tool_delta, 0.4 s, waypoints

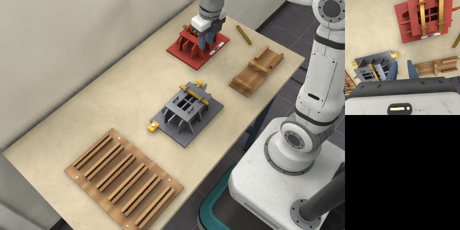R 111 752 764, -1 100 0, 76 1 65, 26. Camera 928, 0 85 53, 100 0 0

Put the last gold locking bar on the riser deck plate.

R548658524499500520500
